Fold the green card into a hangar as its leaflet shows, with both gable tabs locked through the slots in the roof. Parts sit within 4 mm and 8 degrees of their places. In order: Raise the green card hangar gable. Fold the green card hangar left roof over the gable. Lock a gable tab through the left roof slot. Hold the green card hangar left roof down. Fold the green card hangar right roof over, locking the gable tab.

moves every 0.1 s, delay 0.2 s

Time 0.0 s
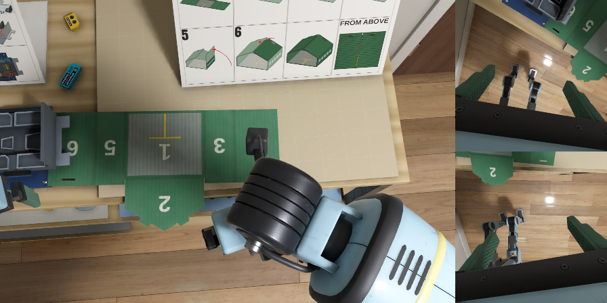C576 R513671265500600500595500532110e576633223 L417691272500600501595499532110e358648222

hold
B498498499
B495491495
B490483490
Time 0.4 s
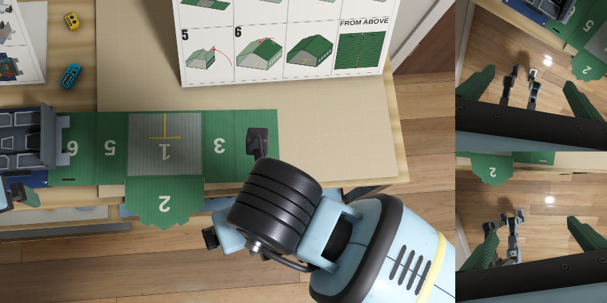C576 R513671265500600500595500532110e576633223 L417691272500600501595499532110e358648222

B484476486
B481471484
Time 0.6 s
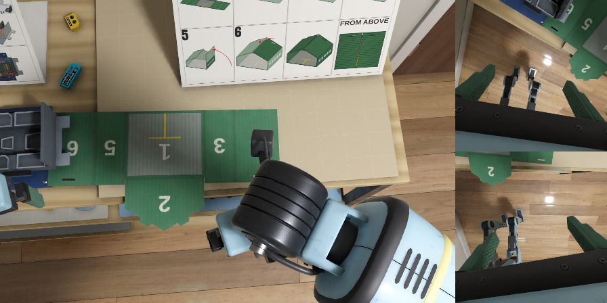C576 R516671264500600500595500531110e578633222 L420692272501600501595499531110e360648222

B480469482
B481471483
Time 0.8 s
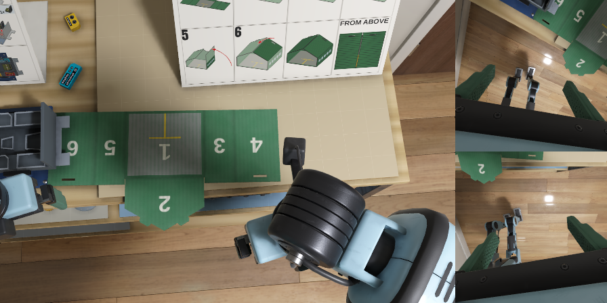C576 R526671261500600500596500529110e585633218 L430692271501600500596499529110e367648223

B483475485
B487480488
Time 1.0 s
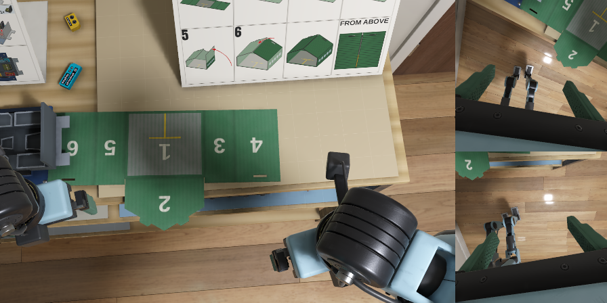C576 R537671257500600500596500526110e594633213 L441691269500600501597499526110e377648223

B492488493
hold
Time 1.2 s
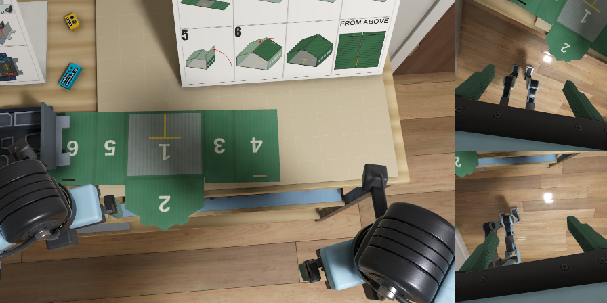C576 R545671253499600500597500524110e603633208 L450691268500600501597500524110e385648223

hold
hold
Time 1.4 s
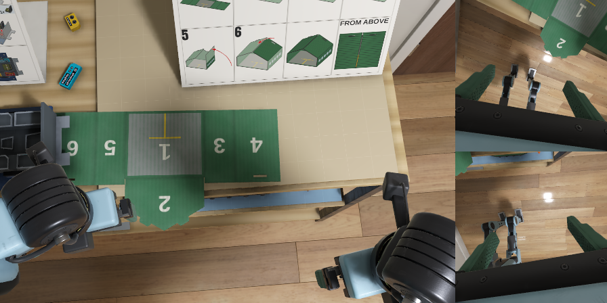C576 R549671252499600500597501524110e607633205 L454691267500600501597500523110e390648223

hold
hold
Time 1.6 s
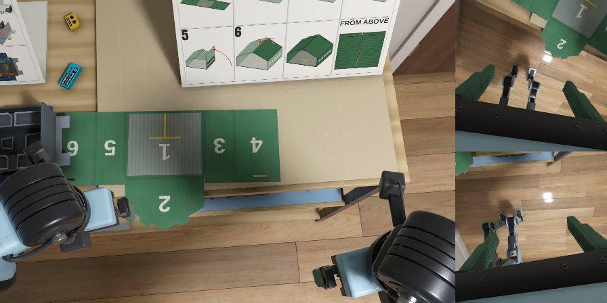C576 R547671252500600500597500524110e607633205 L452691268500600501597499523110e390648223

hold
hold
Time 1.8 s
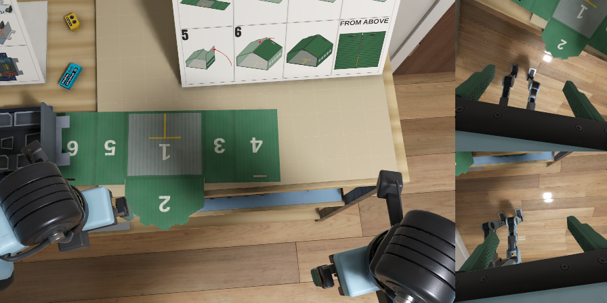C576 R547671252500600500597500524110e606633205 L452691268500600501597499523110e389648223

R502511501501503503500 L503513500502498495500
R505524503502506507500 L508527501505496490500
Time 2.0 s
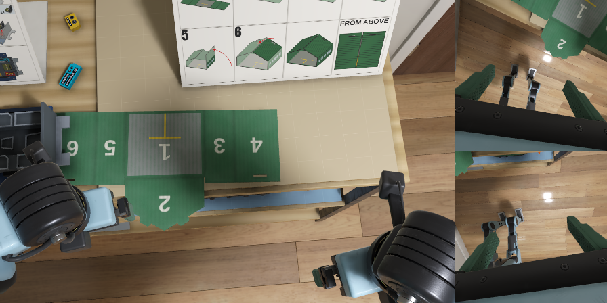C576 R548671252500600500597500524110e607633205 L453691267500600501597499523110e390648223

R507534507502508510500 L510536501507495486500
R509538510502510512460 L511538502508495484460
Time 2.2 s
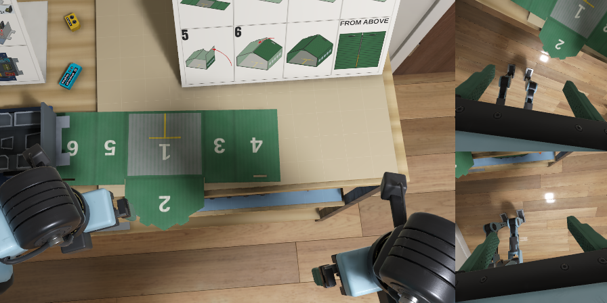C576 R548674252497600501598503521110e608635205 L453695268505600503597494525110e388649223

R511539513503511513460 L510538502508495484460
R513538517503511514460 L510536502508494484460
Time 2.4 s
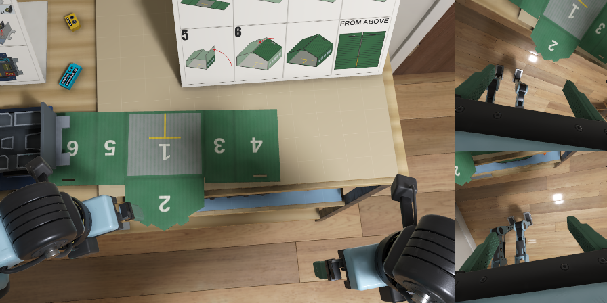C576 R550682254489599503598511514109e612644205 L456703268516598509594482528110e383655223

R514538518503511514460 L509533502508494483460
R515538517503511513460e496592498 L507531502508494483460e477529488
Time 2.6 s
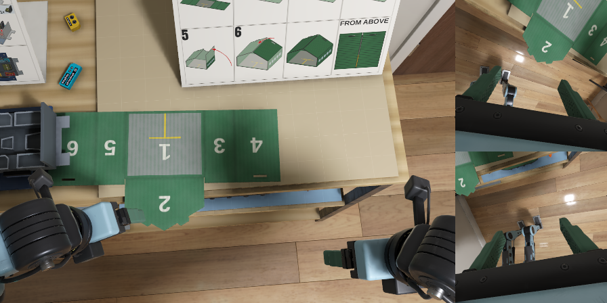C576 R552691257479598507598521506081e617659205 L458711268527595515590469530085e378662222

R514539514503511512460e491579488 L505529502509494483467
R514539511503511512460e490564477 L504527502509494483500
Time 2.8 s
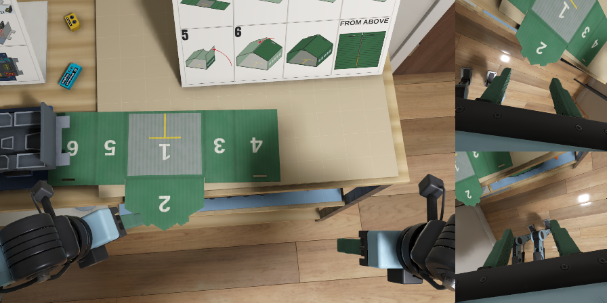C576 R555699261469594511595531499052e619678205 L460718269538590522584456532056e373669220

R514538508503511513470e487558472 L503525502508494484500
R513537505503511513500e483554470 L502523502508495484500
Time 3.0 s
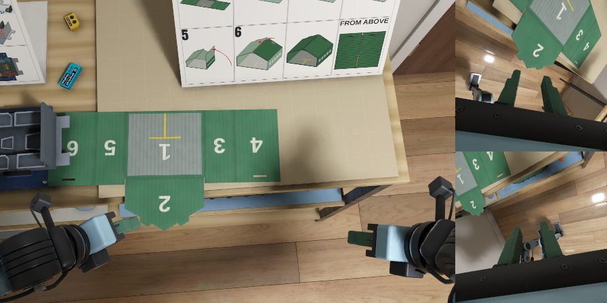C576 R558708264461591516591540492023e617696204 L461724269548582530576444533030e368675217

R512536504503511513500 L500521502508495483500
R512533504503511513500 L497520501508494483500
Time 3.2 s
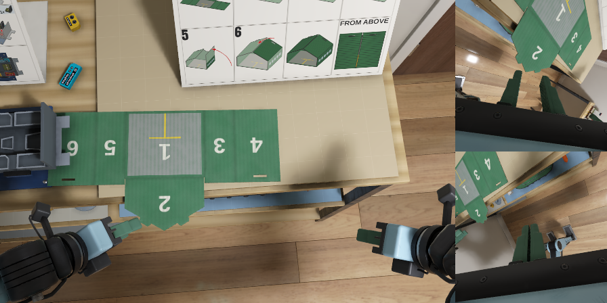C576 R561716265454586521586550486000e614709198 L462729270556574536567433532031e364682214

R515531508503511513500 L495519501509494483500
R519530512503511513500 L494517500509494484500
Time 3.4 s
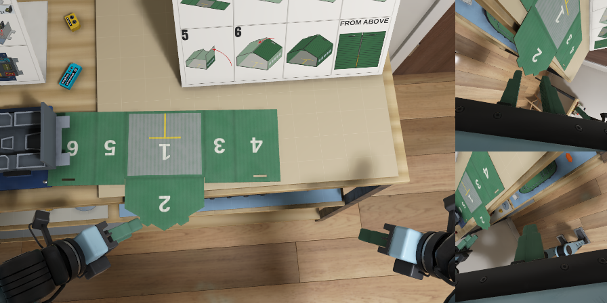C576 R564724266447581527579558480000e610720191 L462734270564564543557424531031e361690210

R522530515503511513500 L492515500508494485500
R523529515503511512500 L491513500507495486500
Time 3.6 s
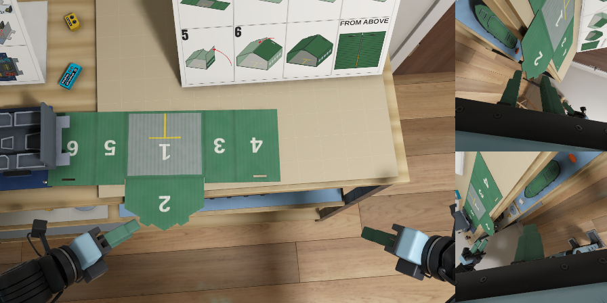C576 R568730268442574534571566475000e605728185 L460737270569553550545415528031e358698204

R521525513502510510500 L494508500504497492500
R517519510502508508500
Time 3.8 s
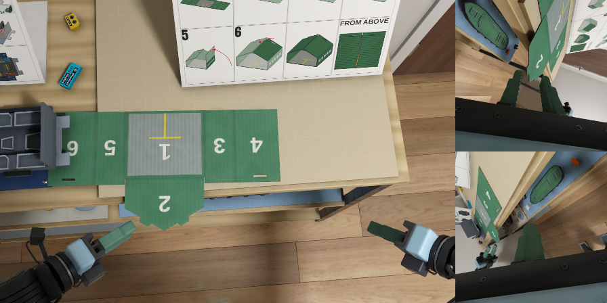C576 R572737271438568540562573471000e600733181 L459740270572542555534409525031e356707198

R510510506501505505500
hold
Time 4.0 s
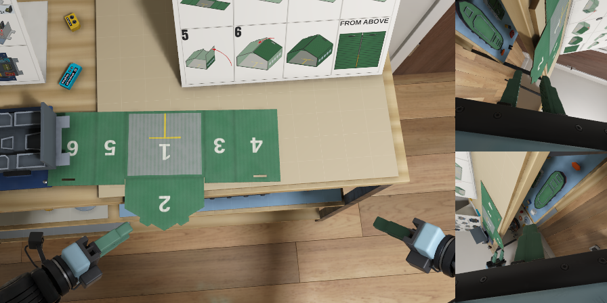C576 R577742273437563545554578468000e597736179 L457742270573538557530407523031e356712193

hold
hold
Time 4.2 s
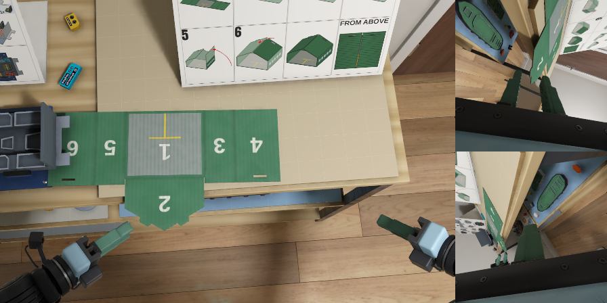C576 R578744274436560548551580467000e595738179 L458742270573538557530407523031e356712193

L503502502504500494500
L506504503509500489500
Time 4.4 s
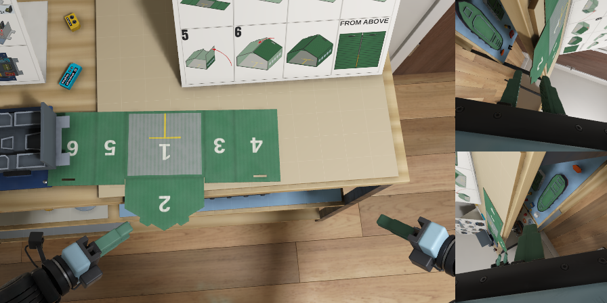C576 R578743274436560548551580467000e595738179 L457742270573538557530407523031e356712193

L507506503510500487500
L507505504511500486500
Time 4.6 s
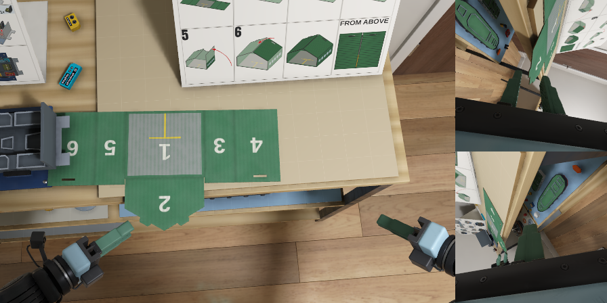C576 R578743274436560548551580467000e595738179 L458742271575531558525405520031e356714192

L507505506511500486500
L508505507510500487500e517520497
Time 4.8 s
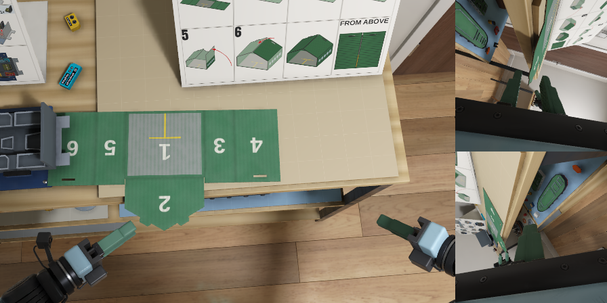C576 R578743274436560548551580467000e595738179 L460743272577519560515402512031e358720189

L512503509507499492500e517513505
R500501500 L515502511503499497500e516509510
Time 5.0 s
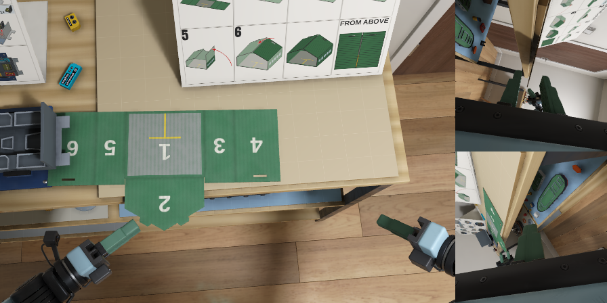C576 R578743274436560548551580467000e595738179 L461744273579506561505400504031e362726187

L516501512e515506512
L516500513e515504512
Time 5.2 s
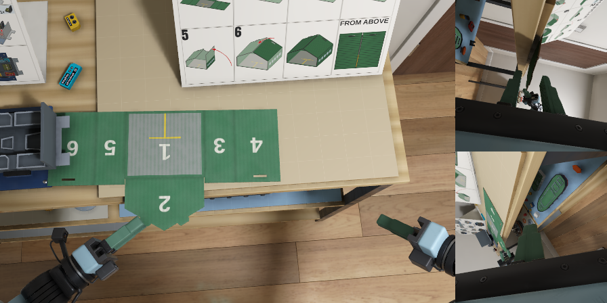C576 R578743274436561548551580467000e595738179 L464745275579500562500400500031e365728188

L516499513e516503512
L514500512e514503511
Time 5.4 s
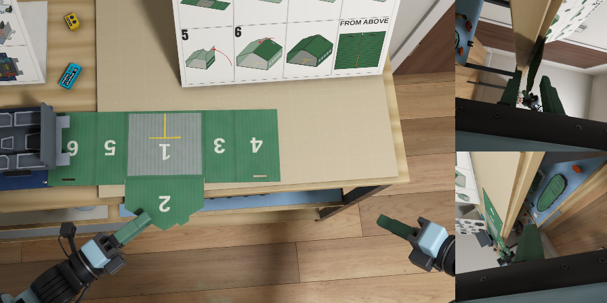C576 R578744274436561548551580467000e595738179 L468745278579499562499400500031e369730191

L509500507
L503500502
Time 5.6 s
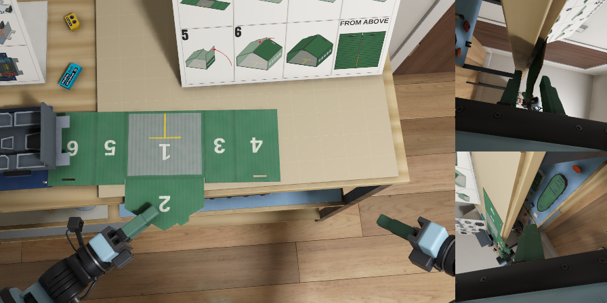C576 R578744274436561548551580467000e595738179 L471745281579499562499400500031e372730194

hold
L499500500500500500470
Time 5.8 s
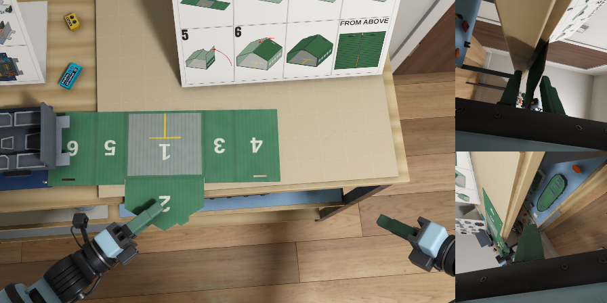C576 R578744274436561548551580467000e595738179 L473745282579500562500400500031e374731195

hold
hold
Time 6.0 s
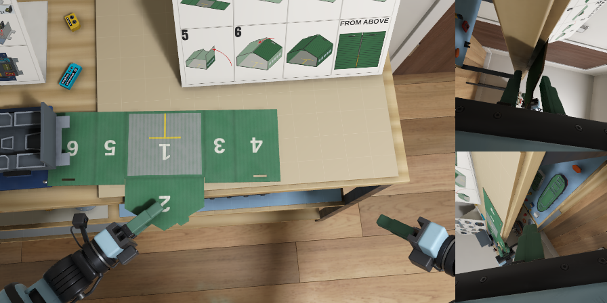C576 R578744274436560548551580467000e595738179 L473745282579500562500400500029e374731195

hold
L500501500
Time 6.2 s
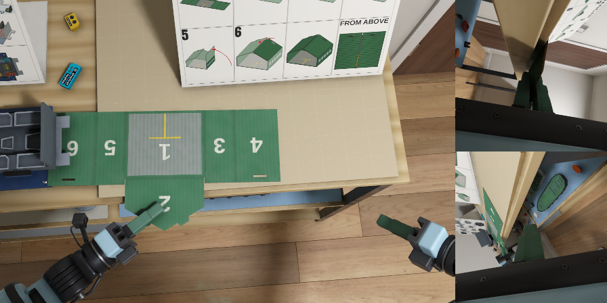C576 R578744274436560548551580467000e595738179 L473745282579499562500400500002e374731195

hold
hold
hold
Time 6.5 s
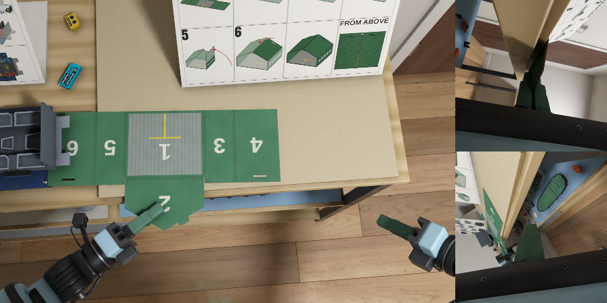C576 R578744274436560548551580467000e595738179 L473745282579499562499400500002e374731195

L508496498493500500500
L515492496485501500500
L520490495481502500500
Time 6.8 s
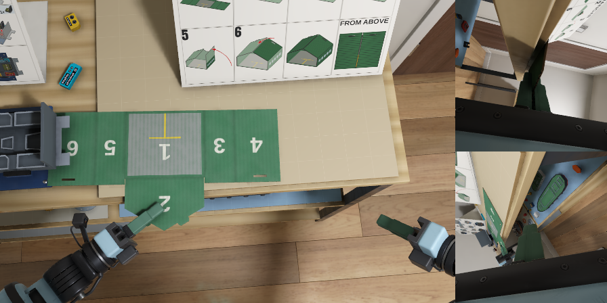C576 R578744274436560548551580467000e595738179 L473745282579499562499400500002e374731195

L520489496481502500500
L520489496481501500500
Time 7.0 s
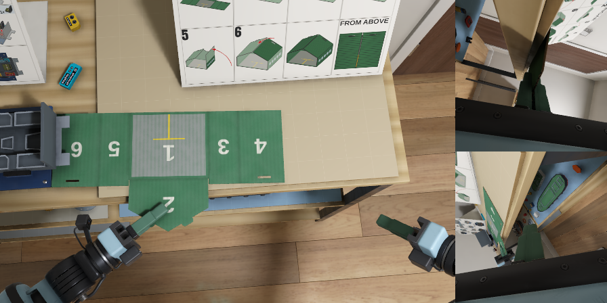C576 R578744274436561548551580467000e595738179 L476743281579506561499401510002e375731196

L520489497480501500500
L521490497480501500500e513491519
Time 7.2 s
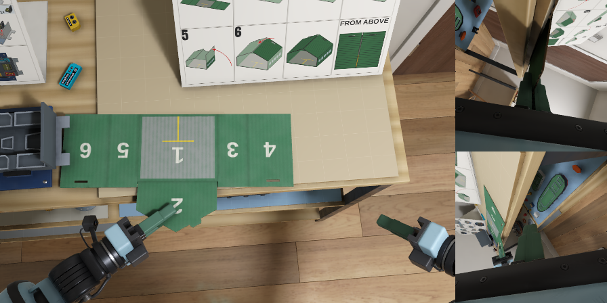C576 R578744274436560548551580467000e595738179 L480741280580514559499403524002e377731198

L521490498480501500500e513488522
L520491499480501501500e515487522
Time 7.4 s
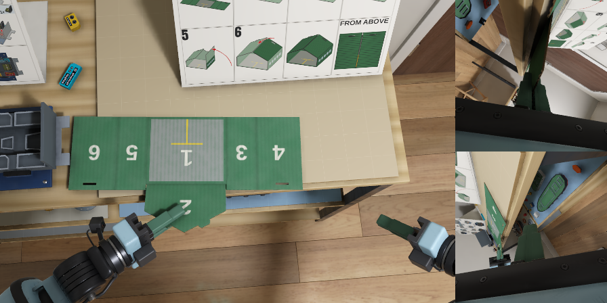C576 R578744274436560548551580467000e595738179 L484738279580522556499407538002e380731200

L520492500480502501500e517486522
R500501501 L520492500480502500500e519485522
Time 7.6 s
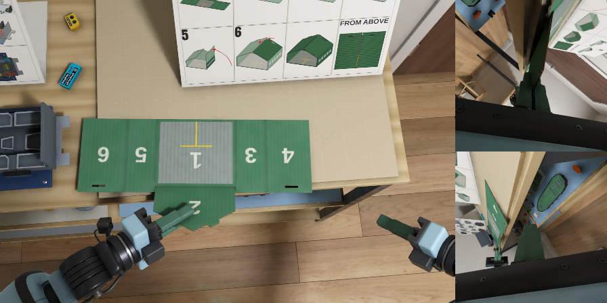C576 R578744274436561548551580467000e595738179 L489736279580530551500414551002e383729204

R499503501 L521493500480501500500
R497505502 L521493501480501501500
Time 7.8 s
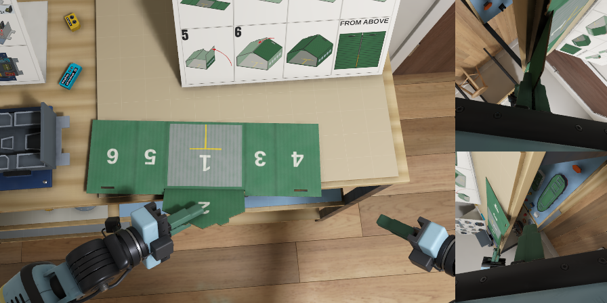C576 R578743274436560548551580467000e595738179 L493734279581538545501422563002e387726209

R496508503 L520494502480501501500
R496509503 L517494503480501501500
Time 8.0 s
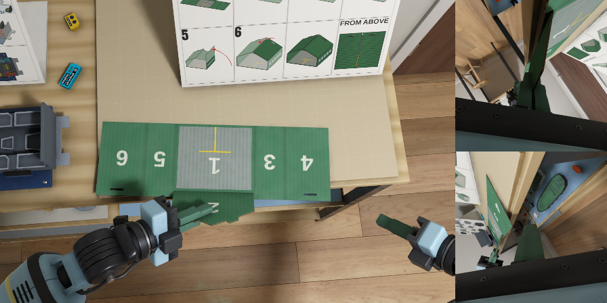C576 R578744274436561548551580467000e595738179 L498733279581544539501433574002e391723213

R496509503 L514495504481501501500
R496509503e494505502 L509496506481501501500
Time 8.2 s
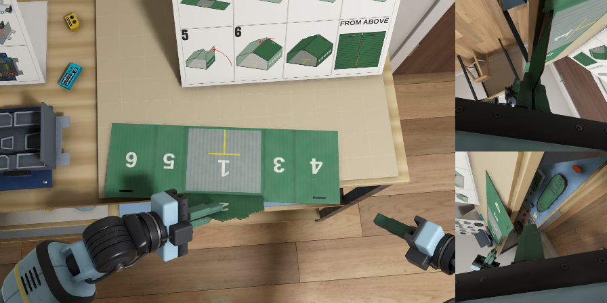C576 R577746275436561548551580467000e595738179 L502732279581550531503444583002e396720217

R496509503 L506497508481500501500
R496509503 L503498509481500501500
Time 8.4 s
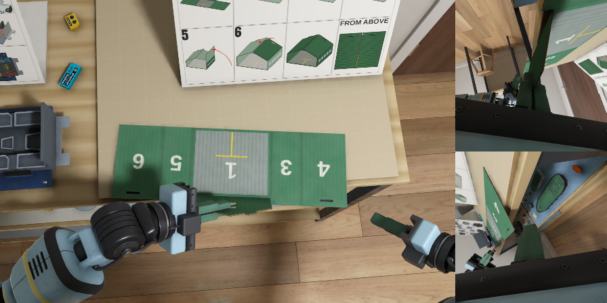C576 R576748276436561547551580467000e594739179 L505730280581554523504457590002e401717221

R496509503 L501498509480500501500
R496508503 L500499510481500501500
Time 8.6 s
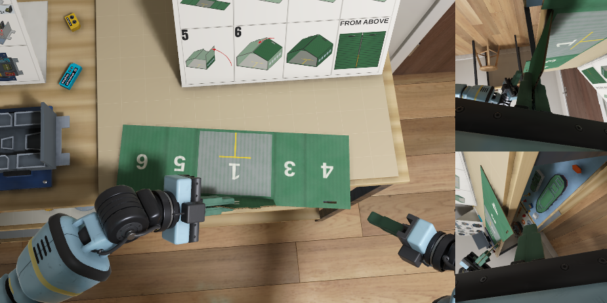C576 R575750276436560548551580467000e593740179 L507730281581557514504470595002e406714223

R496507503 L500499509484500501500
R498505502 L500500506490500501500
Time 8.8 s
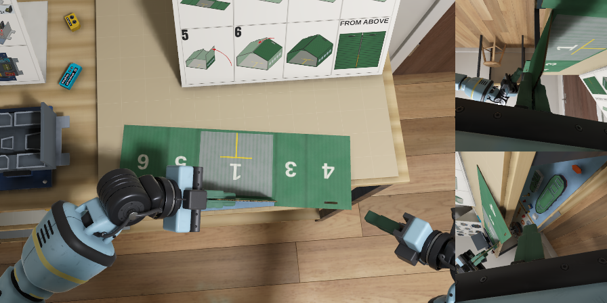C576 R575752277436561547551580467000e592741180 L507729283580559505505485599002e410710225

L500500502
R500500500
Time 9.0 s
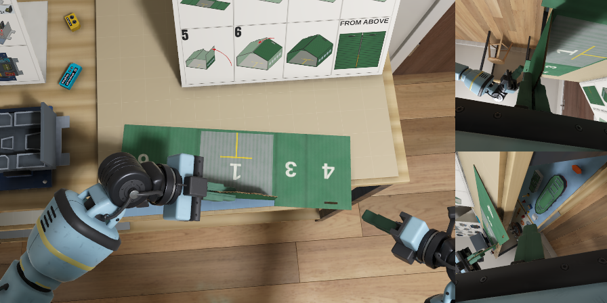C576 R574753277436561547551579467000e591741180 L507729285580560497505498600002e415707227

hold
hold
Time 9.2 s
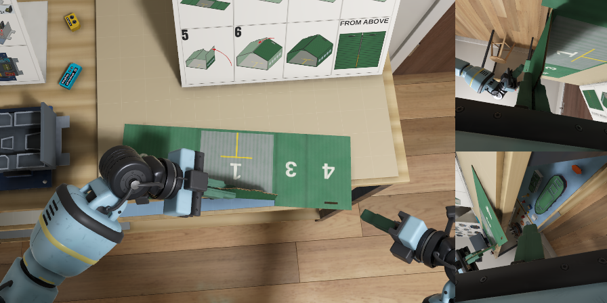C576 R574754278436561547551580467000e591741180 L507729286580560495505501600002e417706227

hold
R492505504 L500502500
R484510510 L500504501499499500500
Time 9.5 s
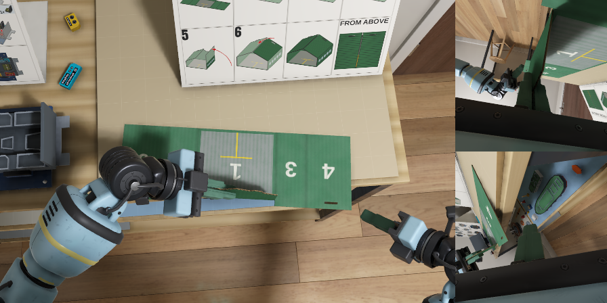C576 R574754278436561548551580467000e591741180 L507729286580560495505501600002e417706227

R478507515
R477499516
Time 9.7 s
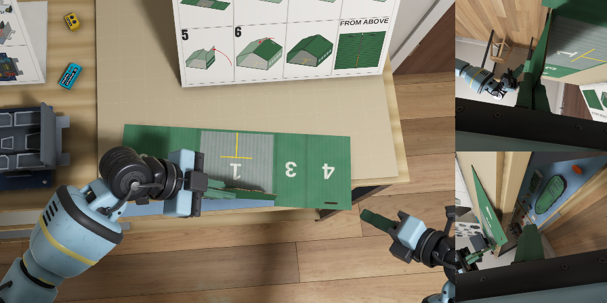C576 R572754278436560548551580467000e591742180 L507729286580560495505501600002e417706227

R484484511e498500514
R493472505e503496512
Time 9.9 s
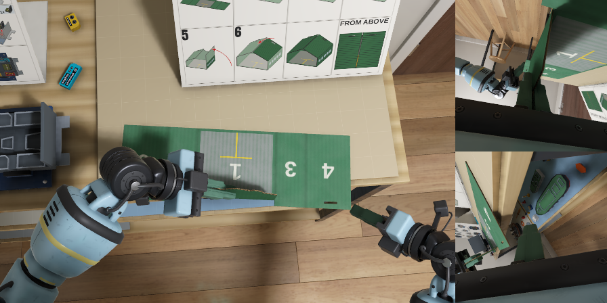C576 R568756282436560547551580467000e589743182 L507730286580560495505501600002e417707227

R497466502e508493511
R496465500500499500500e510491511
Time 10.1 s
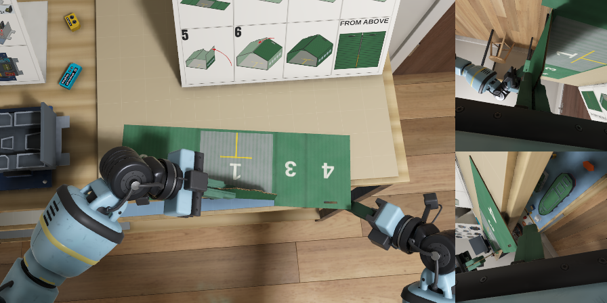C576 R564754284436561547551580467000e589743186 L507730286580560495505501600002e417706227

R492465500501498499500e509490513
R488466500501497499500e508490514
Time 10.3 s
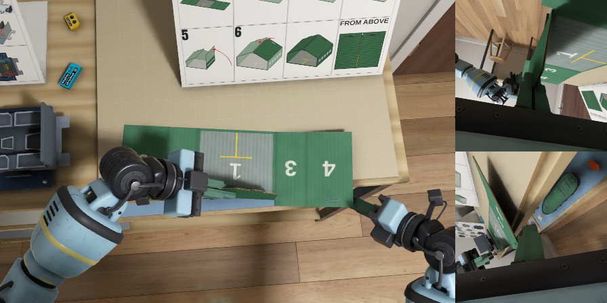C576 R563746285436561548551579467000e591741188 L507730286580560496505501600002e417706227

R484468501501497499500e507491516
R482470501501498499500e506491517
